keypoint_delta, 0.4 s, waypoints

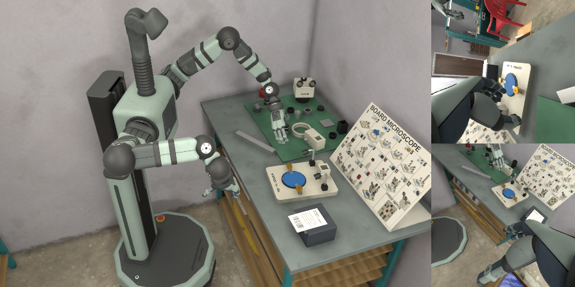R -26 955 900, -46 88 15, 82 35 44, 81, tips 13 -10 103, 18 89 104, 3 90 105, -11 90 102. L 241 1084 1332, 41 91 -6, 17 -1 99, 50, tips 13 -10 105, 17 -72 105, 3 -73 105, -10 -70 102. Base. Camera 1209, -2 64 77, 100 4 0

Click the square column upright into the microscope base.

R500500500500500499500500499t500500500i500500500m500500500r500500500 L429514597500503446460502485t500494500i500507500m500506500r500506500 B500500500
